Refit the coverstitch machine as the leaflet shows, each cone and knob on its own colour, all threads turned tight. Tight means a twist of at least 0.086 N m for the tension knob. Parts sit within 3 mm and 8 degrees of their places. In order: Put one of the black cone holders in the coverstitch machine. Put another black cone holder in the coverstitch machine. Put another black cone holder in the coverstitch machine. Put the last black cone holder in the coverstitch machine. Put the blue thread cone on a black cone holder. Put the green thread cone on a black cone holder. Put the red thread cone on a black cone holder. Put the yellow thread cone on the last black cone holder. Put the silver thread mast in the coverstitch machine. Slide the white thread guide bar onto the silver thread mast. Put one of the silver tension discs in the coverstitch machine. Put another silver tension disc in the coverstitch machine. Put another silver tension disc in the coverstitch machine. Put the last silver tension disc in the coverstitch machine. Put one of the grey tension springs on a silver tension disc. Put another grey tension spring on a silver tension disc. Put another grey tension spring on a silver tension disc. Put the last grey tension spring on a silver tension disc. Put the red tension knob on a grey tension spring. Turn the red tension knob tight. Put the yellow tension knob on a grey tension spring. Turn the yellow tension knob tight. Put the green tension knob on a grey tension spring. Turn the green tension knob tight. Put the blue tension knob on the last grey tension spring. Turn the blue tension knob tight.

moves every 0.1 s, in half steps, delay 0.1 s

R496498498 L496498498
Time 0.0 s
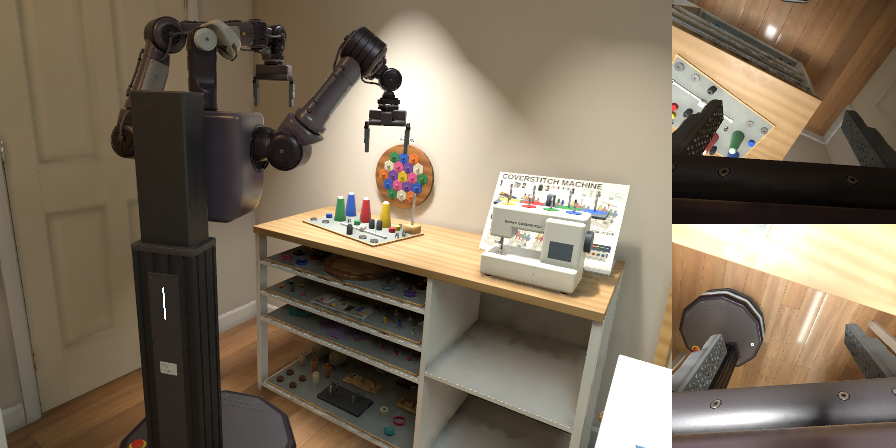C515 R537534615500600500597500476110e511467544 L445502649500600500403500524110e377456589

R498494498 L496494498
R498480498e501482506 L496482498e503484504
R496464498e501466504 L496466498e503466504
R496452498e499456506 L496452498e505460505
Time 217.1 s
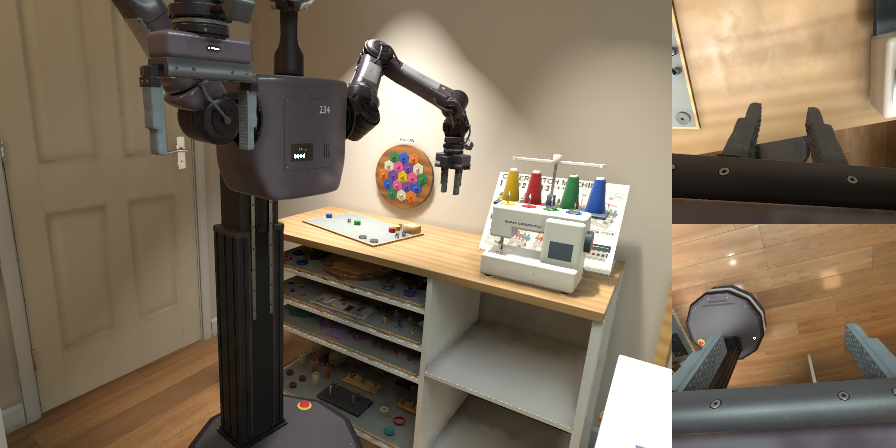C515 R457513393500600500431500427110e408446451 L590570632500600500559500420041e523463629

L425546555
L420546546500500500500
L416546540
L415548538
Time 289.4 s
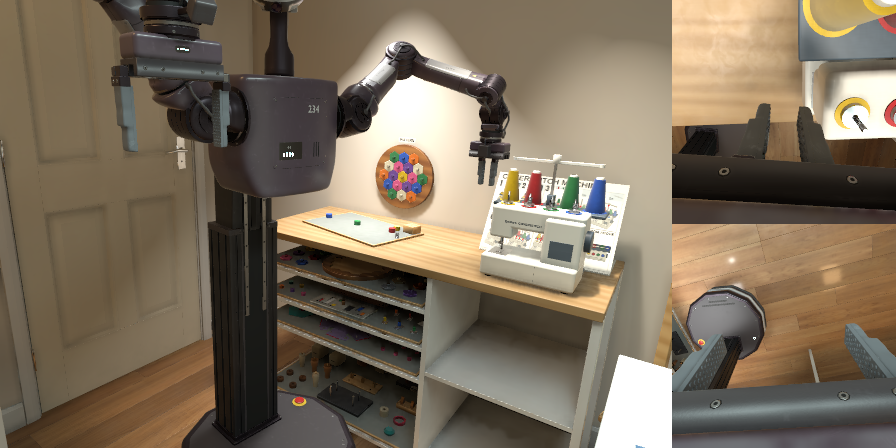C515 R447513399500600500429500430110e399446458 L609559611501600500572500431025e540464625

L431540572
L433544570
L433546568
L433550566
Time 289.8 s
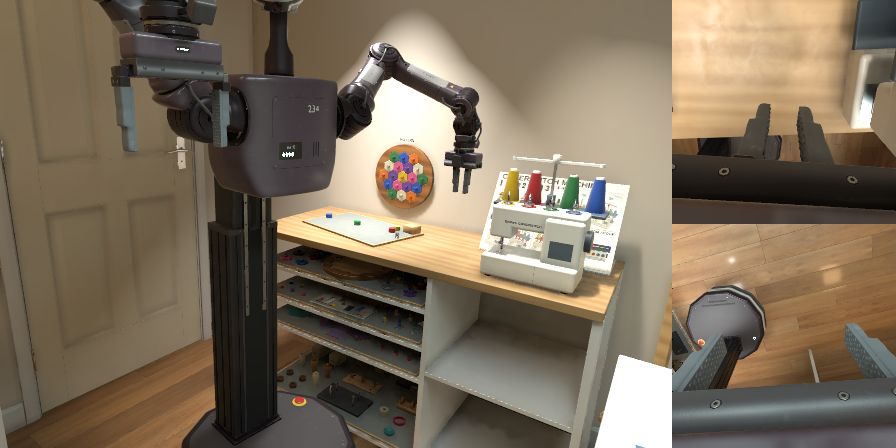C515 R446513399500600500429500430110e399446458 L595569627501600500572500431025e528465632

L435552566
L435554566
L437556565
L440558563
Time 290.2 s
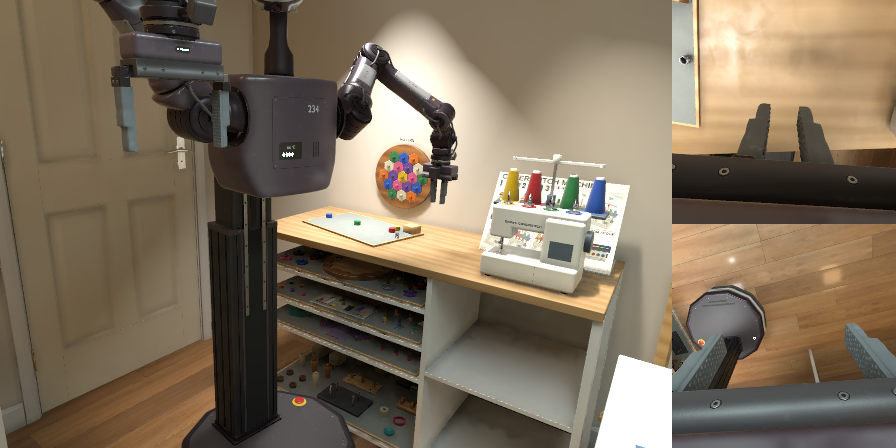C515 R446513399500600500429500430110e399446457 L583581639500600500572500431025e521466635

L440560561
L440562561
L440562561
L442562561
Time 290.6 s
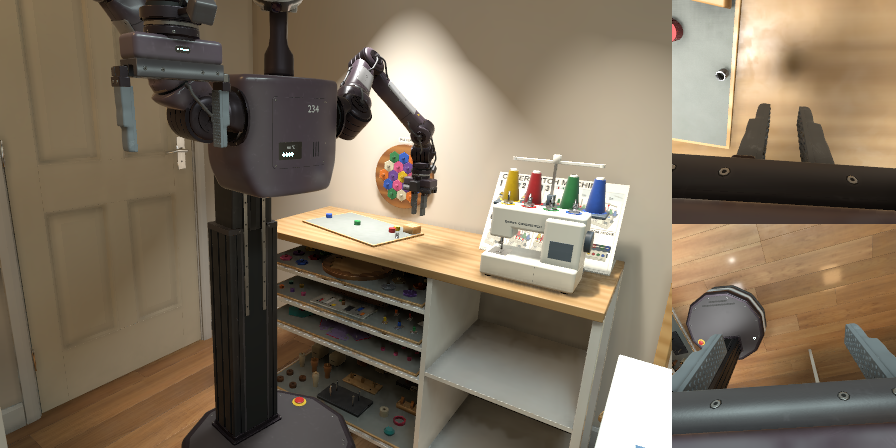C515 R446513399500600500429500430110e399446457 L568597655500600500572500431025e519469637

L447558554
L454550547
L463540536500500500500
L475526525
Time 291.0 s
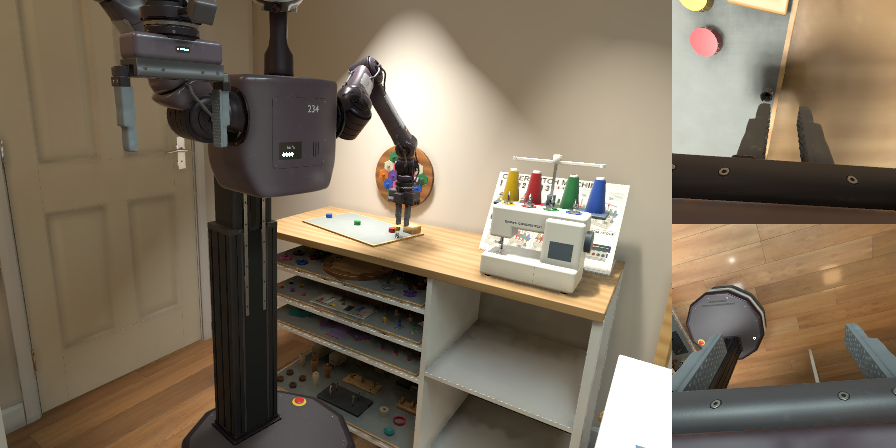C515 R447513399500600500429500430110e399446457 L559607664500600500572500431025e520475640

L484514514
hold
hold
hold
L498512500
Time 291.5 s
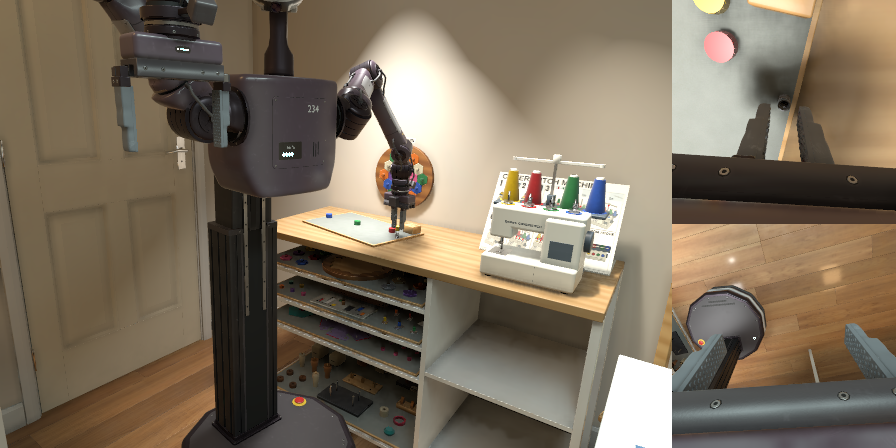C515 R447513399500600500429500430110e399446457 L558609665500600500572500431025e520477641

L498528500
L500530500
L498526502
L498520500
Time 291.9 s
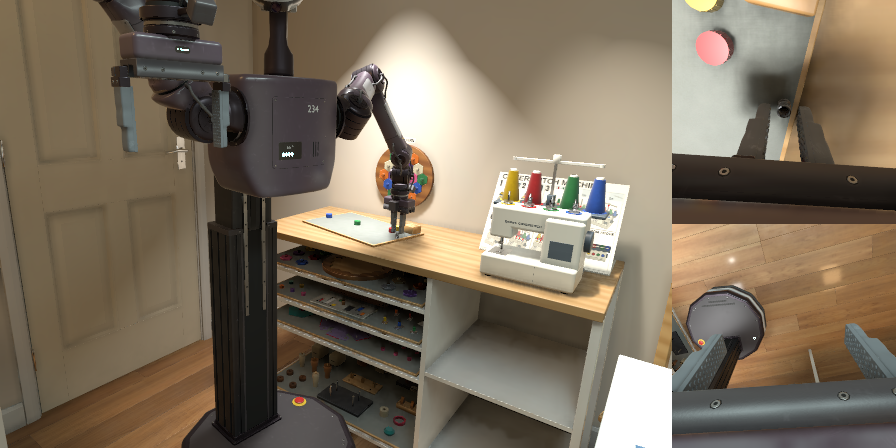C515 R447513399500600500429500429110e399446457 L558614665500600500572500431025e523481642

L498514500
hold
hold
hold
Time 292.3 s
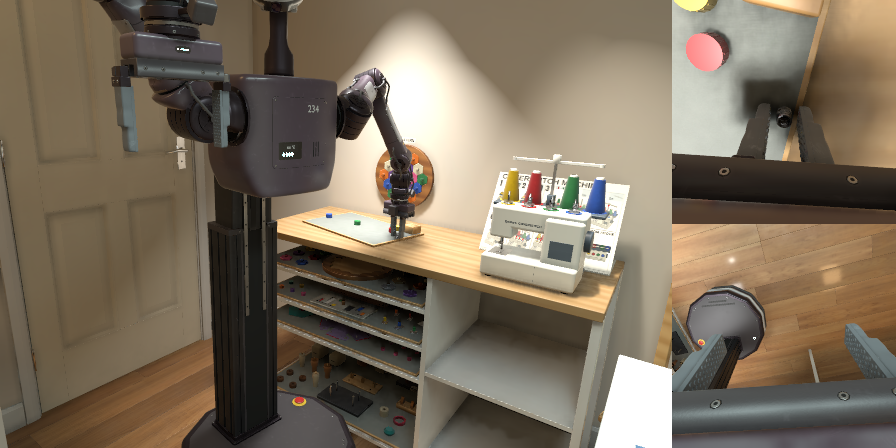C515 R447513399500600500429500430110e399446457 L558617665500600500572500431025e524482642

L498500500500500500497
hold
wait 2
L498498500500500500497
hold
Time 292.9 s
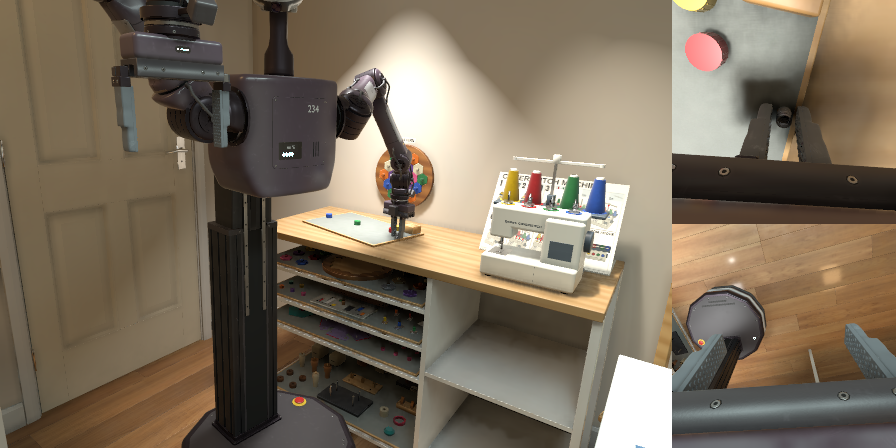C515 R447513399500600500429500430110e399446457 L558617665500600500572500431019e524482642

L498498500500500500497
hold
L498498502500500500497
hold
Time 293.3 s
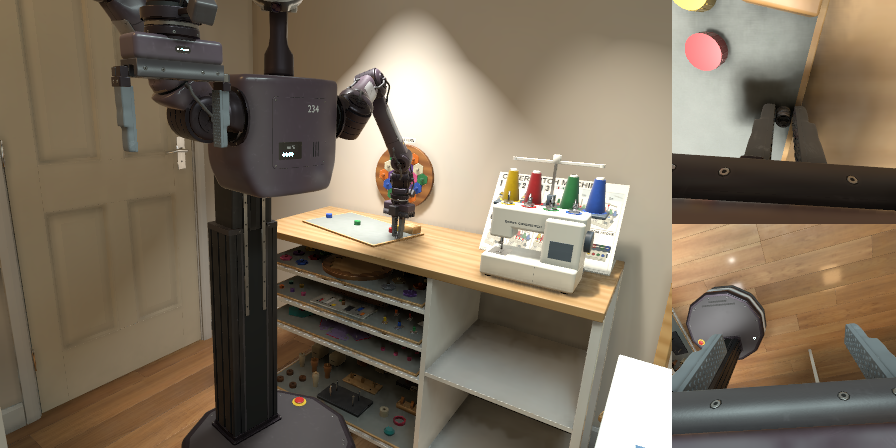C515 R447513399500600500429500430110e399446457 L558617665500600500572500431013e524482642

L498500500500500500497
hold
L498488500
L498468500500500500497
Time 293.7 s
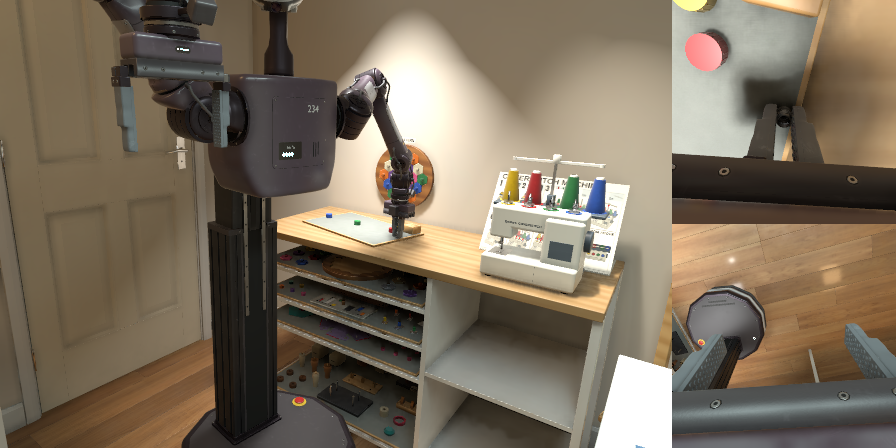C515 R447513399500600500429500430110e399446457 L558615665500600500572500431013e524482642

L503442494
L512418485
L524408471
L538412456e479452477
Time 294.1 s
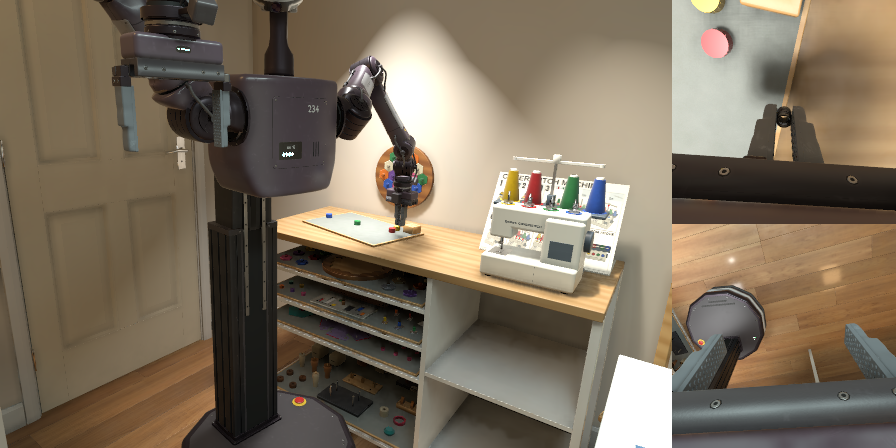C515 R446513399500600500429500429110e399446457 L561600662500600501572501431013e519470638

L549426444
L559442435
L565450430
L566452428
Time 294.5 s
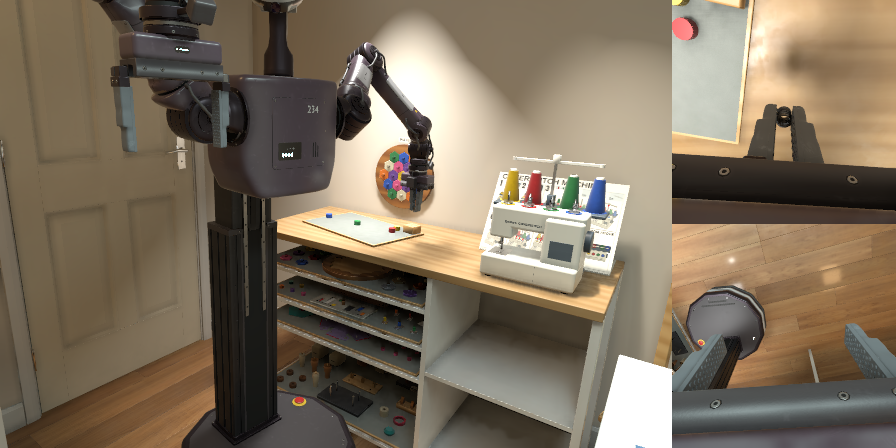C515 R447513399500600500429500430110e399446457 L576584646500600501572501431013e519464634

L564454427
L563454429
L563452429
L563452429
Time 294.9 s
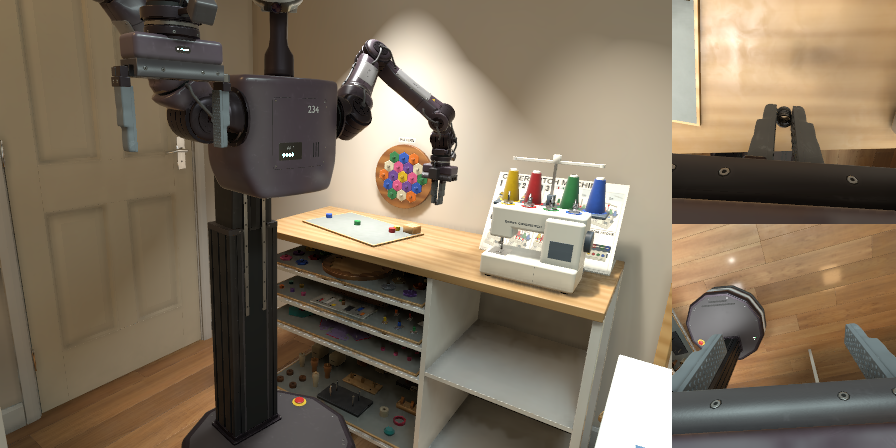C515 R447513399500600500429500430110e399446458 L589575631500600501572501431013e526463631

L564454427
L566454428
L563454429
L563452429
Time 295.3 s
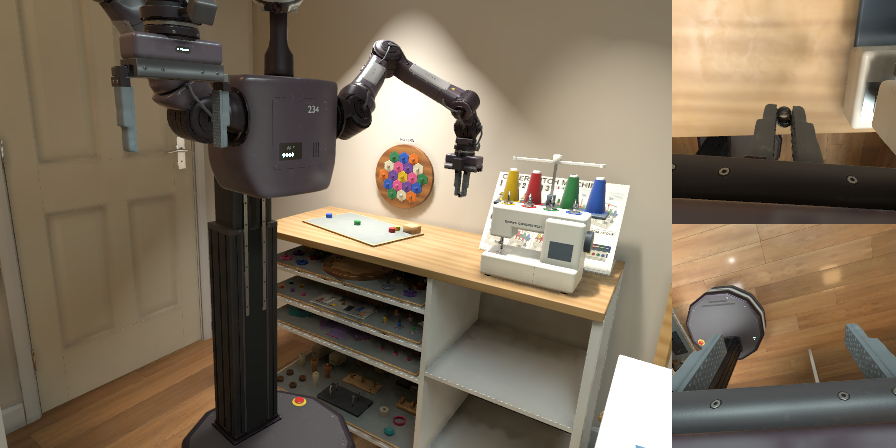C515 R447513399500600500429500429110e399446458 L605564613499600501572501431013e536463627

L563452429
L563452429500500498500
L563454429
L559456433
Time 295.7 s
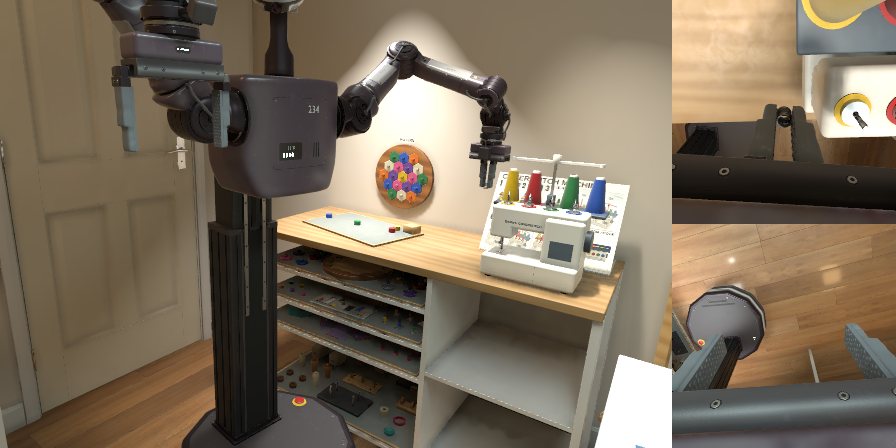C515 R447513399500600500429500429110e399446458 L618554600500600501572501431013e548464618

L547468443
L538484456
L524500471
L510516487
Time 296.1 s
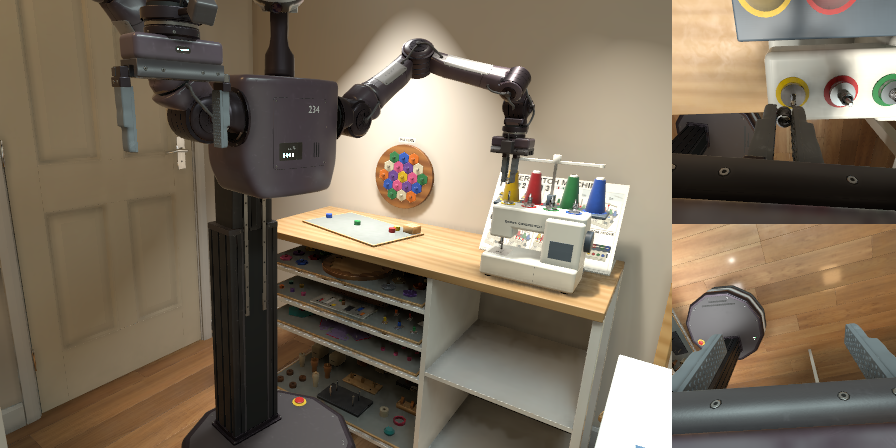C515 R447513399500600500429500429110e399446458 L628552589500600501572501431013e556464609

L502518498
L500508500
hold
hold
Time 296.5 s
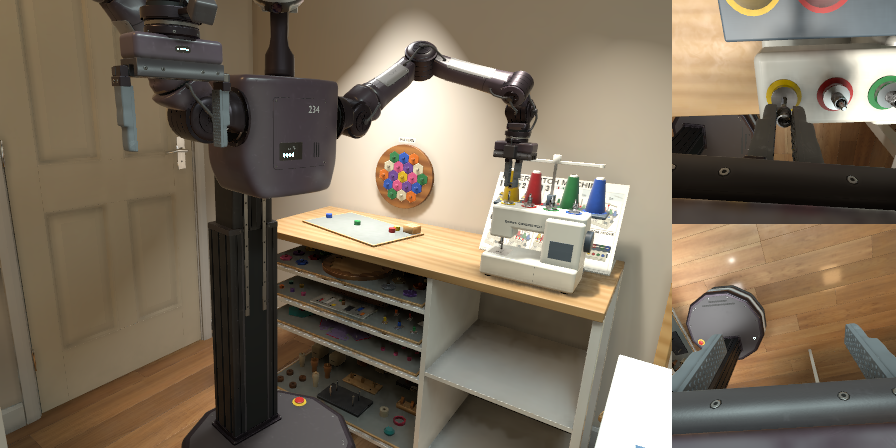C515 R447513399500600500429500430110e399446458 L628554589500600501572500431013e557465609

L496500500
L494502499
L494504499
L496506501
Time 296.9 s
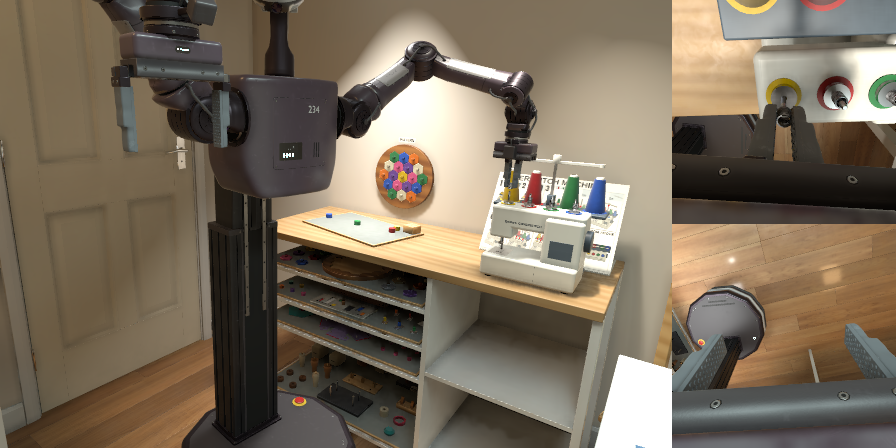C515 R446513399500600500429500430110e399446458 L628555588500600501572500431013e557466610

L498508502
L498510500
hold
hold
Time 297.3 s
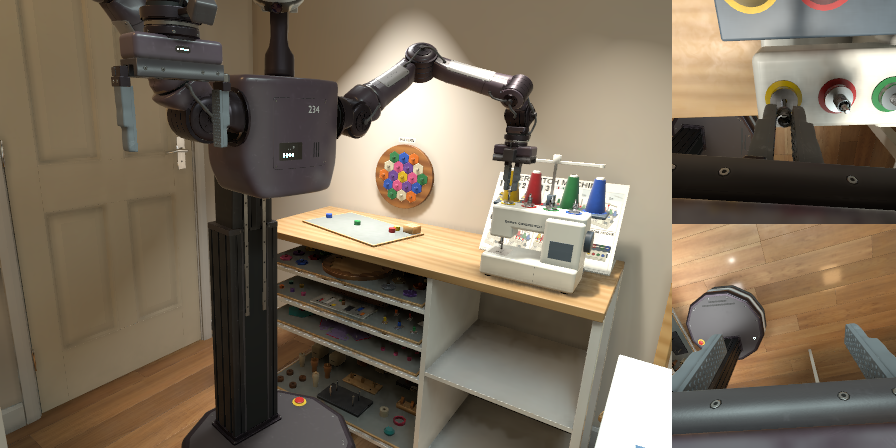C515 R447513399500600500429500430110e399446458 L628557588500600501572501431013e558467610

L496498501
hold
hold
L498508500
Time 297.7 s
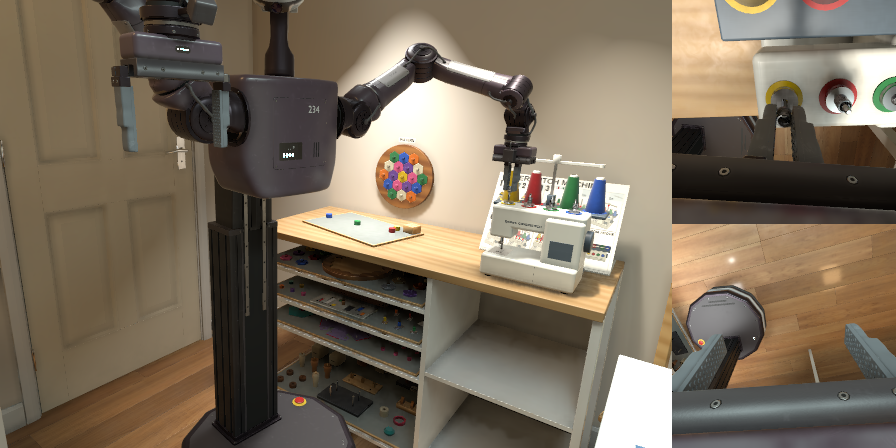C515 R446513399500600500429500430110e399446458 L628557589500600501572500431013e557467610

L498518500
L498522502
L498518502
L496514501
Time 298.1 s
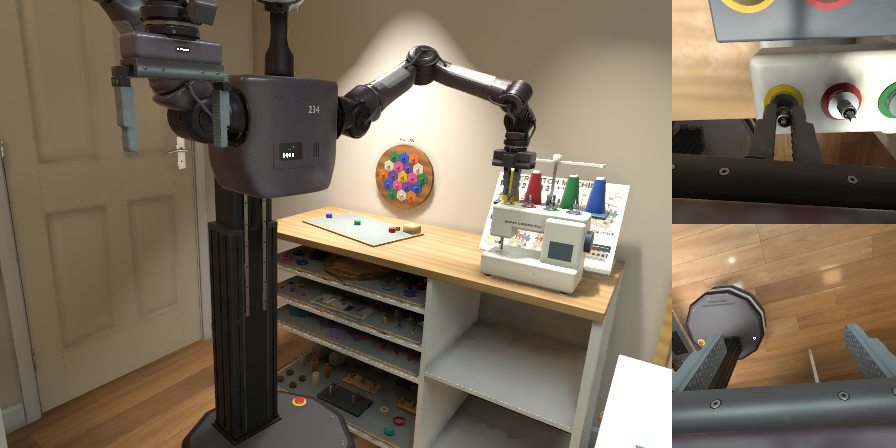C515 R447513399500600500429500429110e399446458 L628561589500600501572501431013e559469611

L496510500
hold
hold
hold
hold
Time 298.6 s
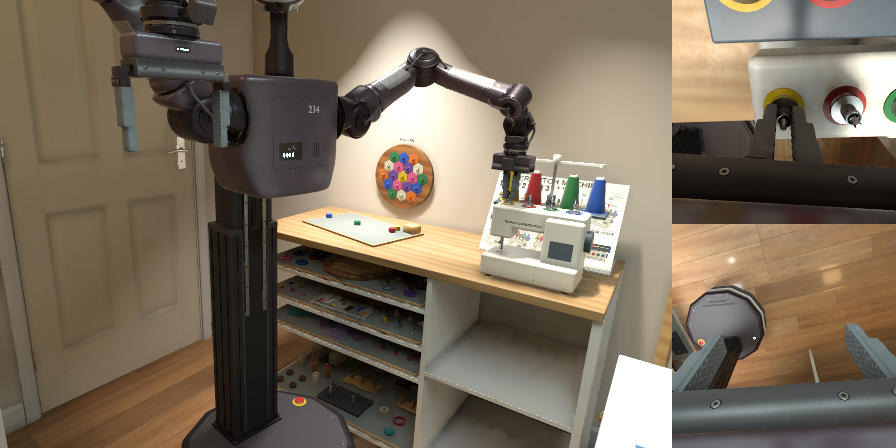C515 R447513399500600500429500430110e399446458 L628563588500600501572500431013e559469611

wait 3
L496498501498500500524
hold
L498498502500500500500
L498498502
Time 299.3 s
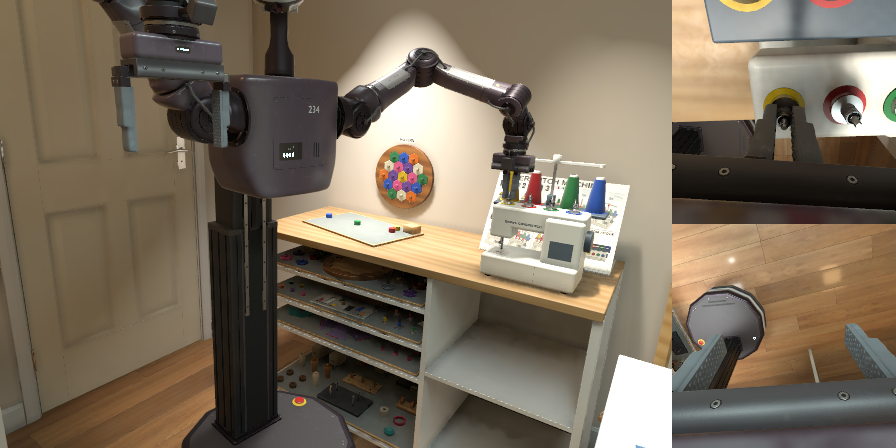C515 R446513399500600500429500430110e399446458 L628563589500600500572500431013e559470611

hold
hold
hold
hold
L496486501
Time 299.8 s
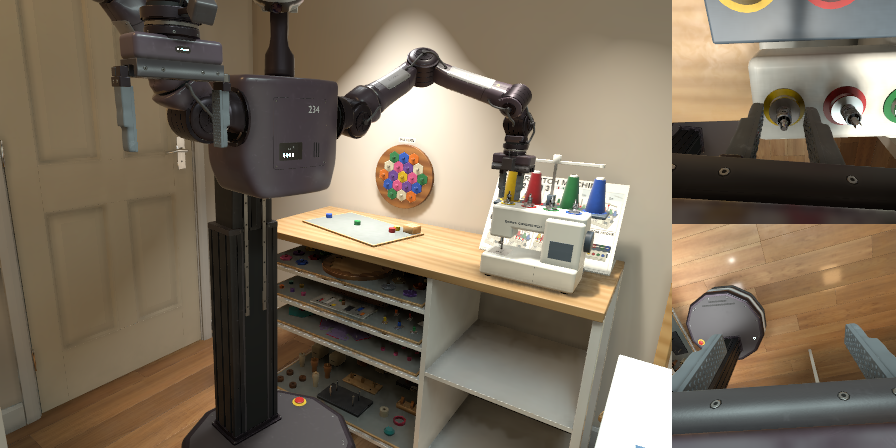C515 R447513399500600500429500430110e399446458 L628563589500600500572500431037e559470611

L496466501
L491454507
L482452518
L469466538
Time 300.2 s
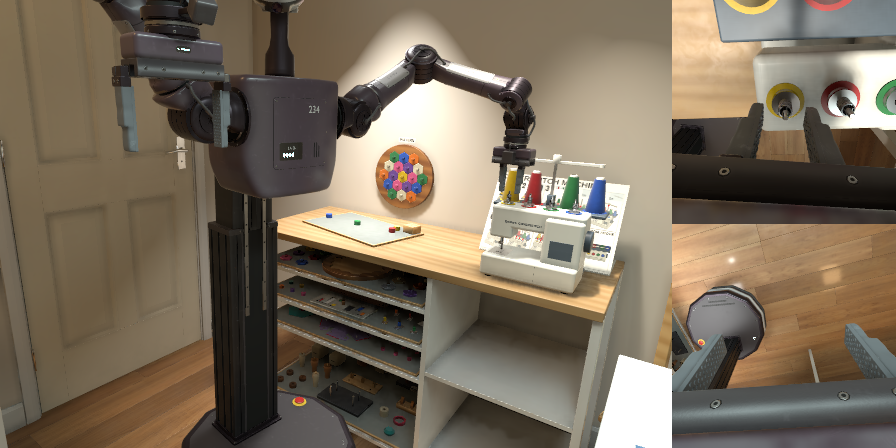C515 R447513399500600500429500430110e399446458 L626554590500600500572500431037e555466612

L452492562500498500500
L442510577
L437520583500498500500
L435524585
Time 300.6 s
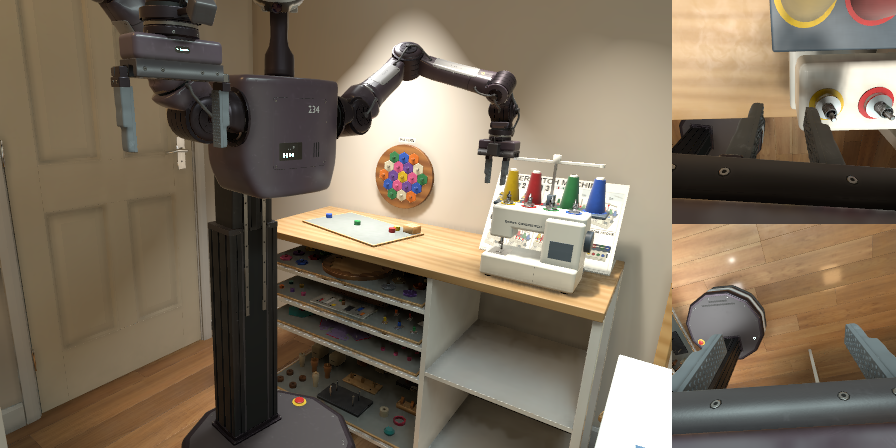C515 R446513399500600500429500429110e399446458 L617554604500600500573500432037e543465623

L433528582500498500500
L435530583500496500500
L435532583
L437534583
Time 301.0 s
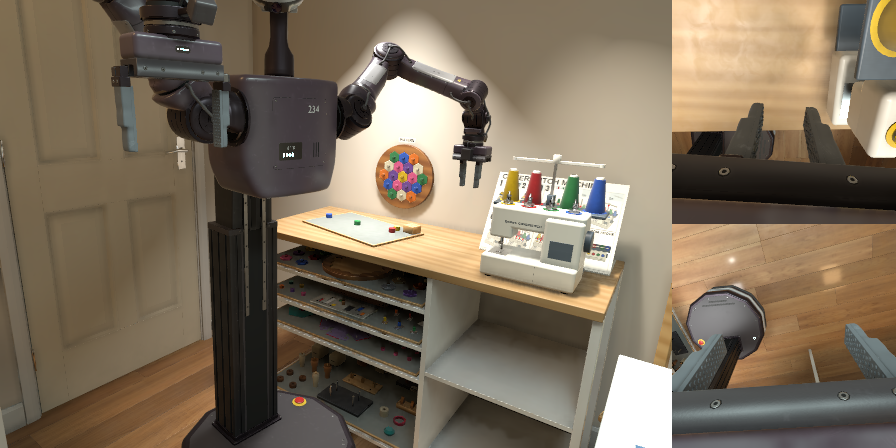C515 R446513399500600500429500430110e399446458 L601562625501600500575499433037e530464630

L437538581502498500500
L438542579
L440546577500498500500
L442550575
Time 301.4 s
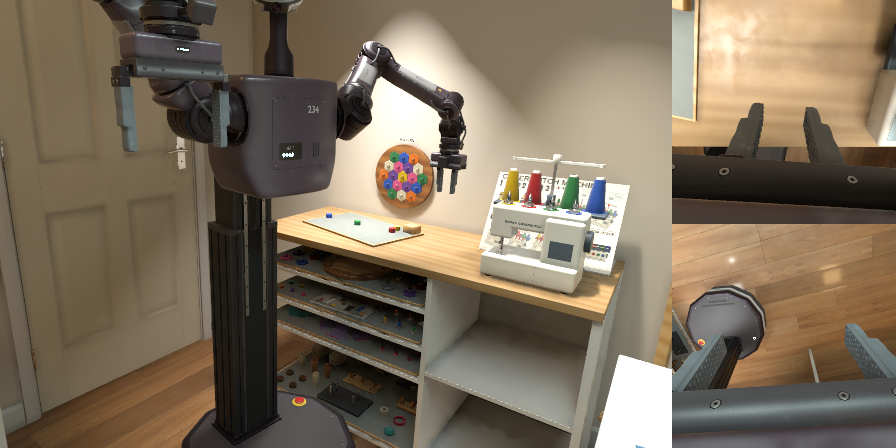C515 R446513399500600500429500430110e399446458 L587572642500600500575500434037e521464634

L442550575500498500500
L442552575
L442556573502498500500
L445558572
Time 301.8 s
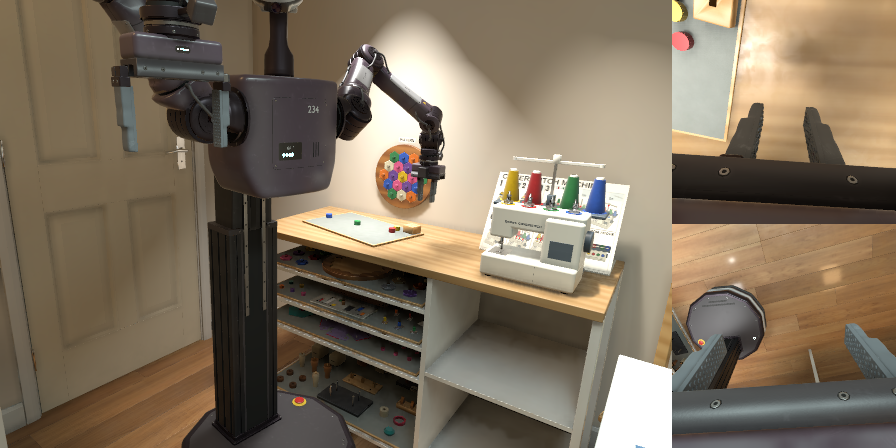C515 R446513399500600500429500429110e399446458 L576583657500600500576500435037e518468637

L445560572500498500500
L447560570500496500500
L447560568
L450558564
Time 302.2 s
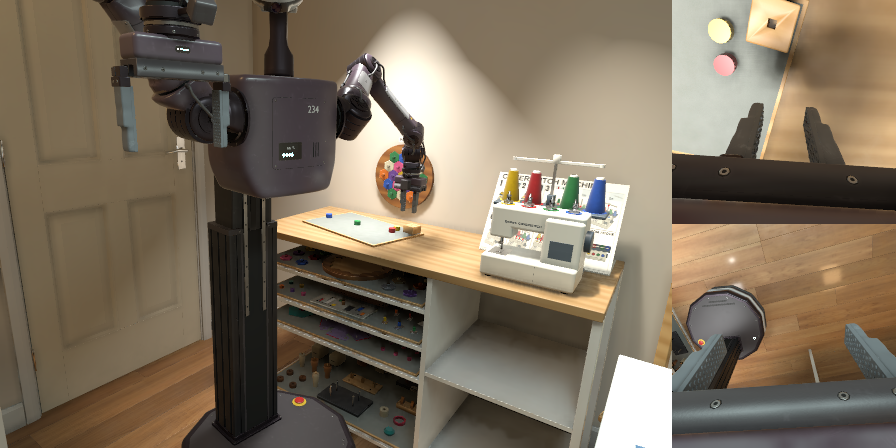C515 R447513399500600500429500430110e399446457 L563599675500600500578500437037e519476641

L457550555
L466538542
L476524529500498500500
L486514516
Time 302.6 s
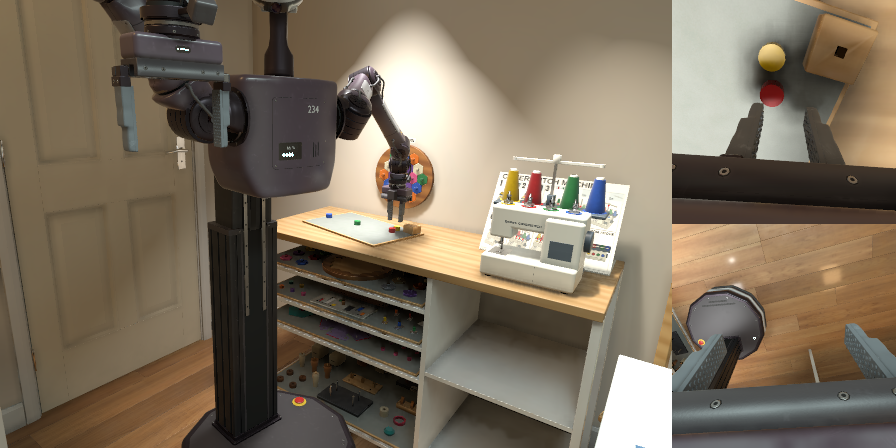C515 R447513399500600500429500430110e399446457 L556607684500600499578500437037e520483643

hold
hold
hold
hold
hold
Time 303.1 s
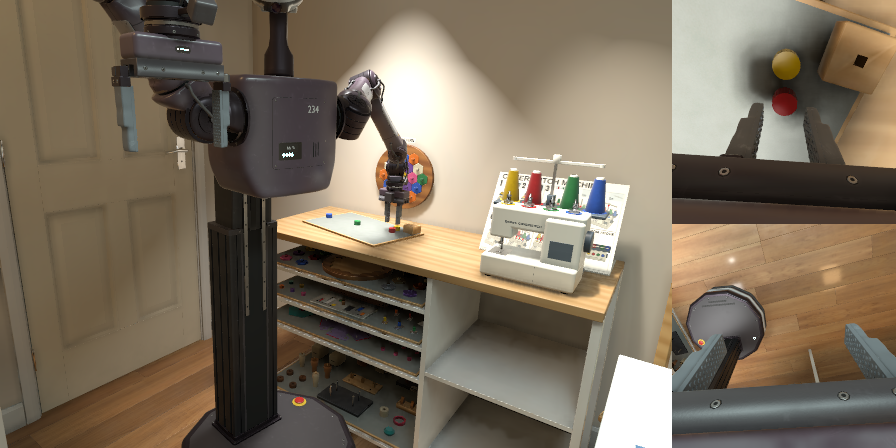C515 R447513399500600500429500430110e399446457 L555609685500600500578500438037e520484644

hold
L498500500
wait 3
L498514500
L498528500
L500532498
L500528500
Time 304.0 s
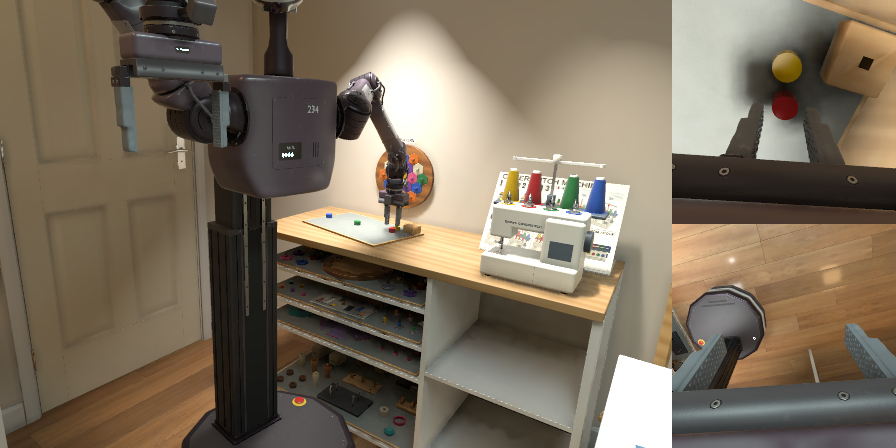C515 R446513399500600500429500430110e399446457 L555613685500600500578500437037e521488644

L498522500
L498514500
hold
L498500500
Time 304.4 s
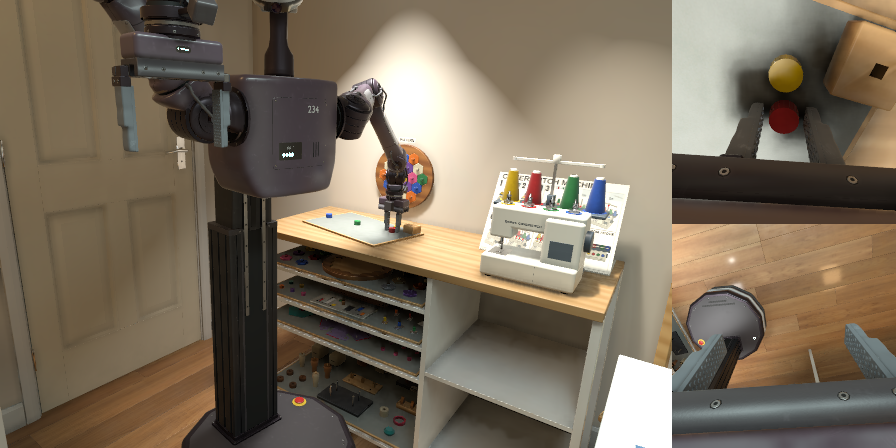C515 R447513399500600500429500430110e399446457 L555617685500600500578500438037e522490645

hold
hold
L498498500502500498497
hold
L498498500500500500500
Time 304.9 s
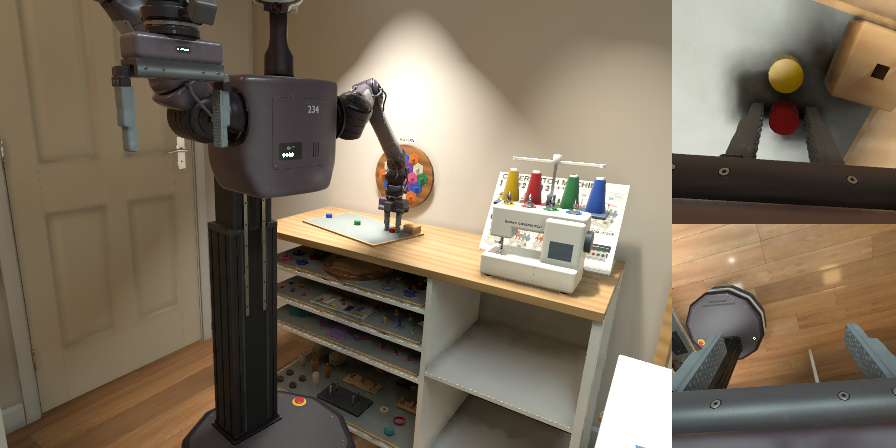C515 R447513399500600500429500430110e399446457 L555617685500600500578500438037e522490645

hold
hold
L498498500500500500497
hold
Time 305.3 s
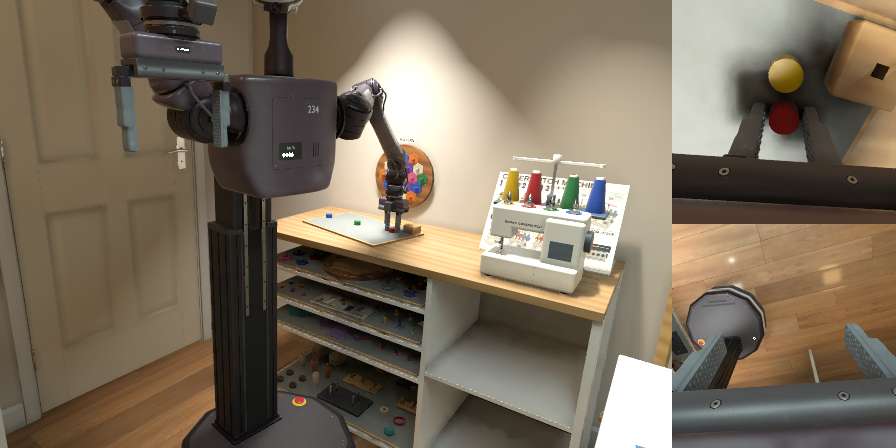C515 R447513399500600500429500430110e399446457 L555617685500600500578500438031e522490645

L498498500500500500497
hold
L498500500500500500497
hold
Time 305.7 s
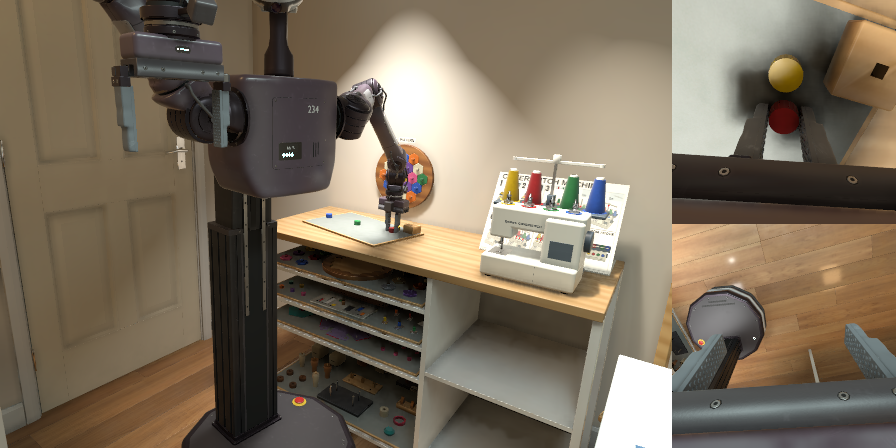C515 R446513399500600500429500430110e399446457 L555617685500600500578500438025e522490645

L498500500500500500497
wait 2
L498496500
L500480500
L500458498
L503432490500496500500e477452491
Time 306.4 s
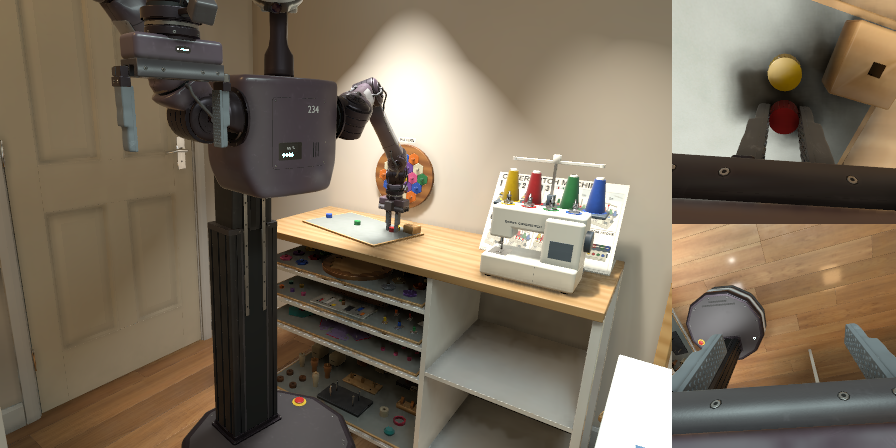C515 R447513399500600500429500430110e399446457 L556614685500600500578500438025e521487644

L512412481500494498500
L524408469500490498500
L534414454498486500500
L546426441498482500500
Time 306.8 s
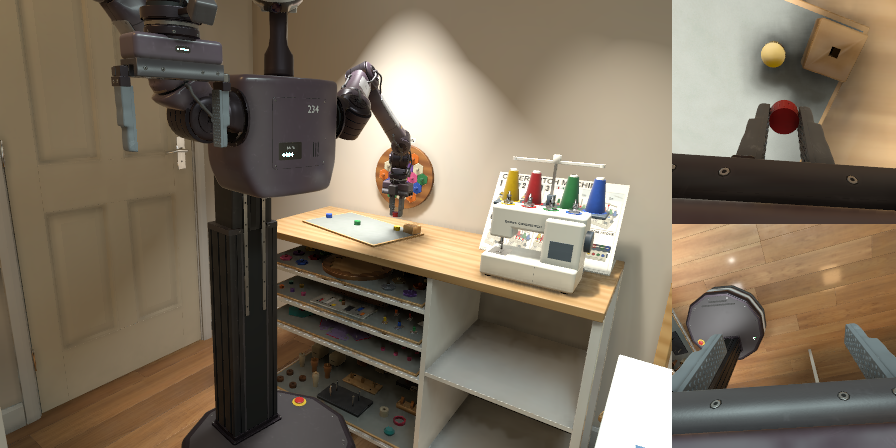C515 R446513399500600500429500430110e399446457 L560596680500600501582500442025e516473640

L552438436500480500500
L555444432500478500500
L555446430498478502500
L555448430498478500500e507490493
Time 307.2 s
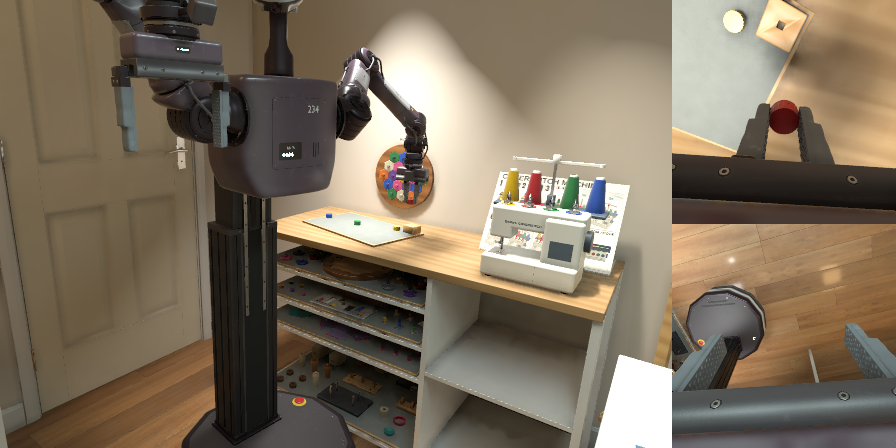C515 R447513399500600500429500430110e399446457 L574580663500600501591500458025e516467636

L555450428498478500500e509494495
L555450428498478500500e517496494
L556454426500478500500
L558456427500478500500
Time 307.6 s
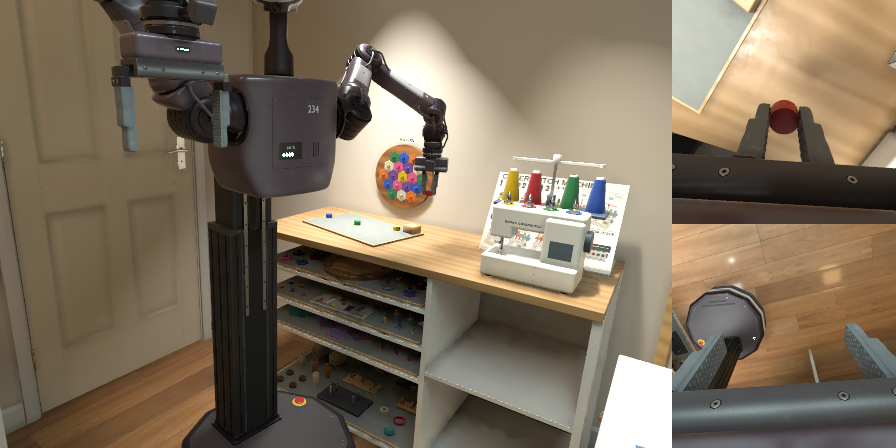C515 R446513399500600500429500430110e399446458 L586569647500600500597500474025e519465635

L558458425498478500500
L558460425498476500500
L558462425500476500500
L560466423500476500500
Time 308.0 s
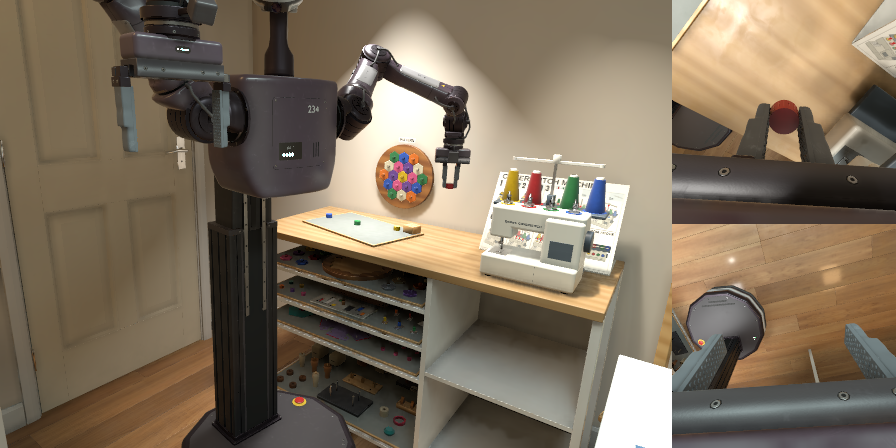C515 R447513399500600500429500429110e399446458 L598562632500600500599500490025e529466633

L560468423498476500500e560506475
L560472421498476500500e561496463
L560474421500476498500e563488451
L561476419500476498500e562484443
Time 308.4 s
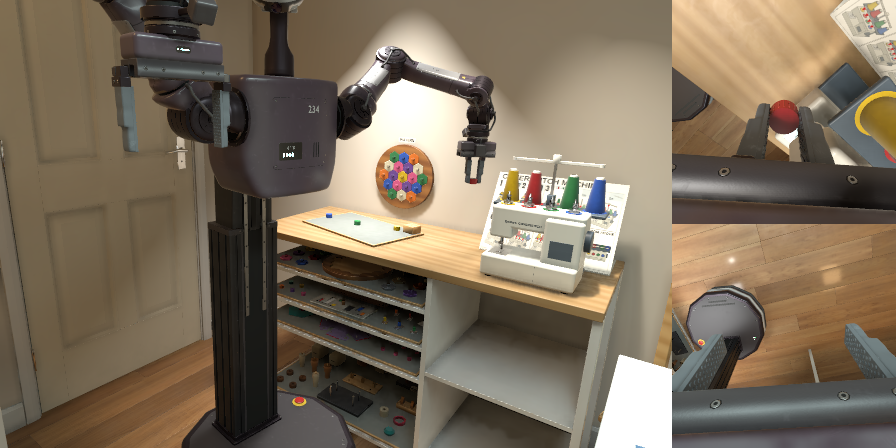C515 R447513399500600500429500430110e399446458 L614554612500600500599500511025e542466625

L563478419500476500500e562488437
L563480419500476500500e565500436
L563482419498476498500e561506433
L560484423498476498500
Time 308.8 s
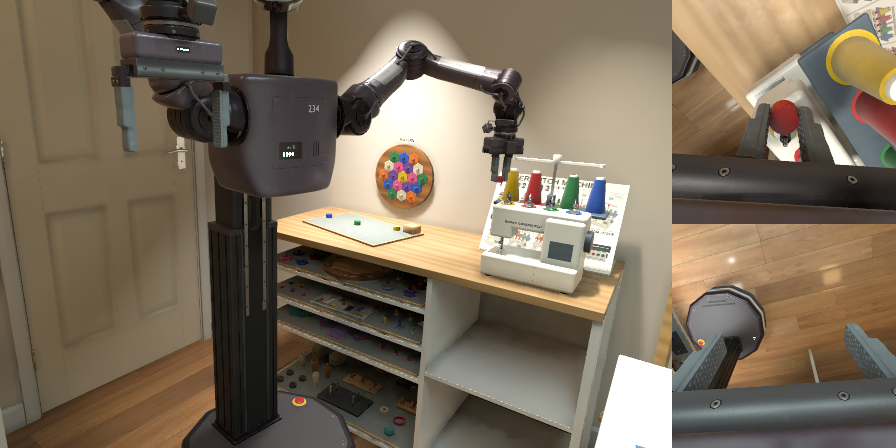C515 R447513399500600500429500429110e399446458 L629550594500600500595500530025e556465610

L553488428500478498500
L542502441500482500500
L530514457498488500500
L515522478498494498500
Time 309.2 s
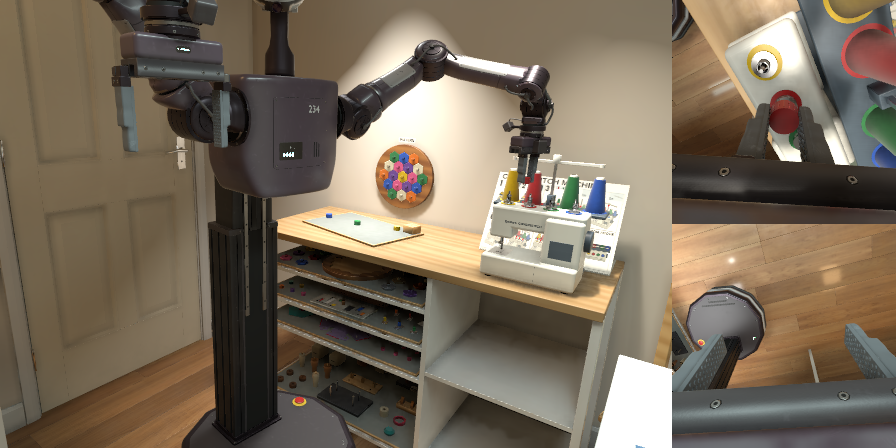C515 R447513399500600500429500429110e399446458 L639550581500600500591500542025e565467597

L505522495
L498512502500498500500
hold
L498498500
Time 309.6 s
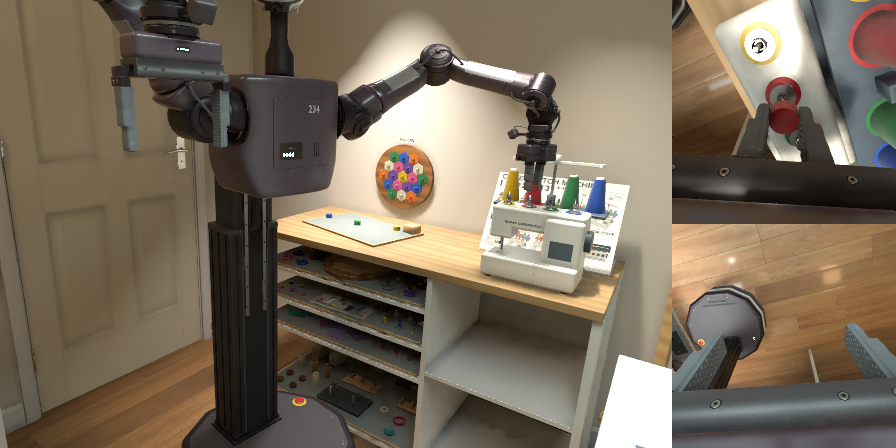C515 R446513399500600500429500429110e399446458 L640554580500600500589500545025e566469596

hold
hold
L496500500
hold
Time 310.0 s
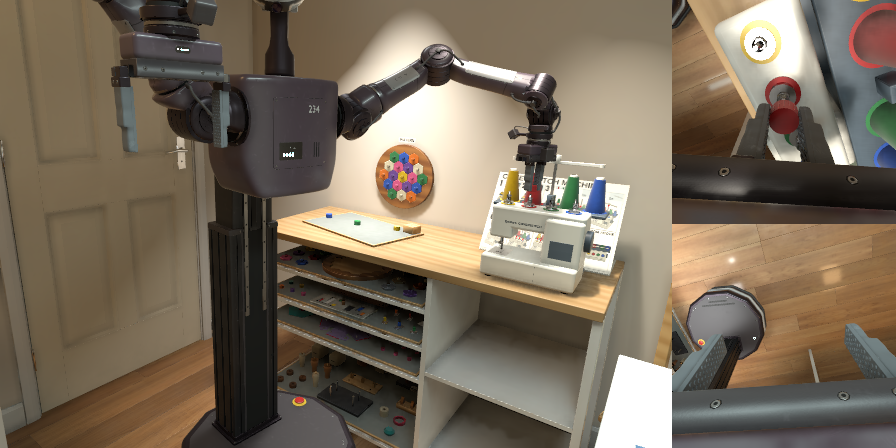C515 R447513399500600500429500430110e399446458 L640555579500600500589500545025e566469596

L496504500
L496506500
L496508500
L498508502
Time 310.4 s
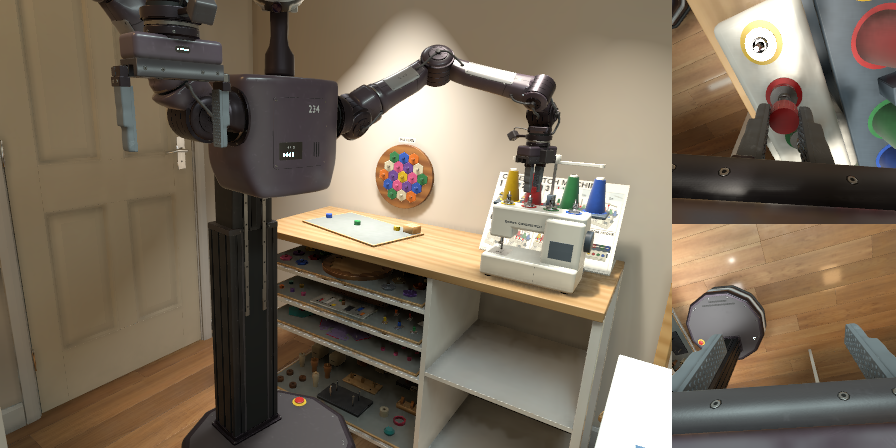C515 R447513399500600500429500429110e399446458 L640556579500600500589500545025e567470597

L498510502
L498514502
hold
hold
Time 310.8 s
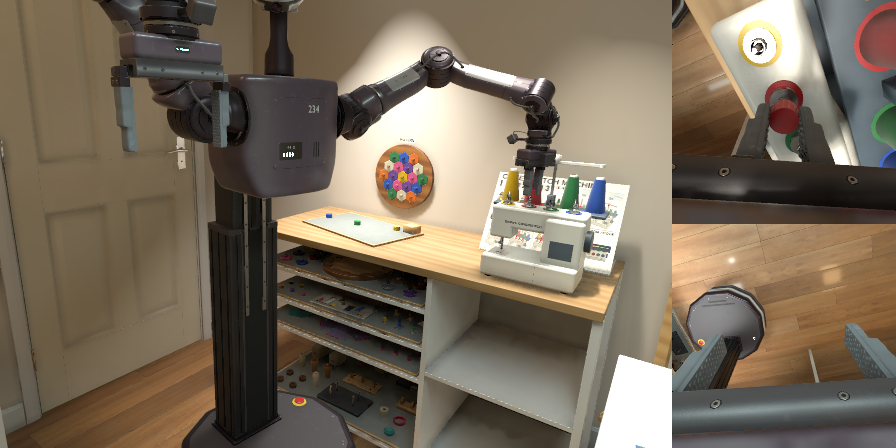C515 R446513399500600500429500429110e399446458 L640558579500600500589500545025e567470597

L498500500500544500500
L498500500500588500500
L496500500500604498500
L498500500500604498500
